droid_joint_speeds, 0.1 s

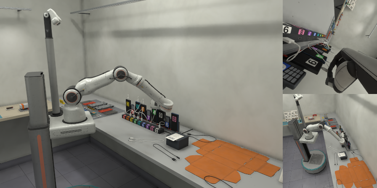R joints 12 60 72 -68 -103 -1, 789 126 975, 70 67 -24, -69 73 1, 0, tips 23 57 155, 27 74 157, 9 64 89, -15 60 80, -31 59 73. Torso joints 577. Base. Camera -27 -1579 1538, 34 91 -24, 94 -35 -1

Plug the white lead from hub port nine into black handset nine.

[-0.04, -0.20, 0.18, -0.24, 0.34, -0.10, 1.00, 0.000, 0.000, 0.000, 0.000, 0.000, 0.000, 0.000, 0.000, 0.000, 0.000, 0.000, 0.000, 0.000, 0.000, 0.000, 0.002, 0.000, 0.000, 0.00]
